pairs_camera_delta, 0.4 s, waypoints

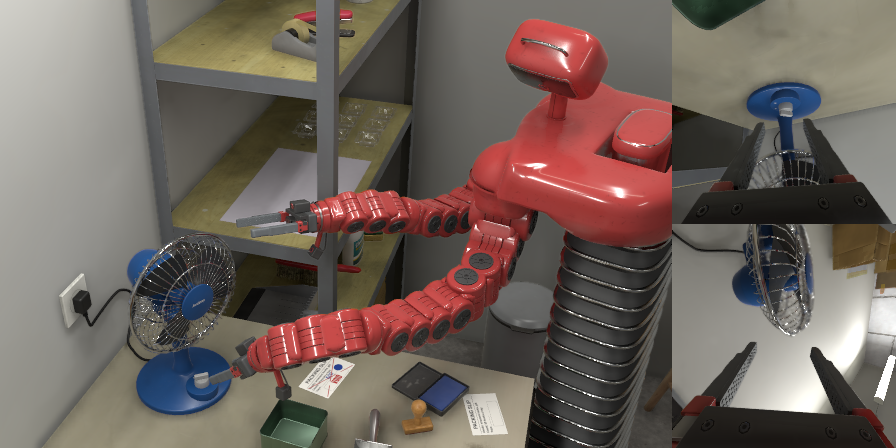R -180 8 1713, -90 14 -41, 43 23 -87, 79. L -226 304 1704, -58 33 74, -62 41 -67, 56. Camera 1276, 1 -85 -53

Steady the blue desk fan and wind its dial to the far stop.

R: position x=+2 y=+1 z=-2 rotation rx=-0.1 ry=+0.2 rz=-0.1 | L: position x=+0 y=-1 z=-3 rotation rx=+0.2 ry=-0.1 rz=+0.1
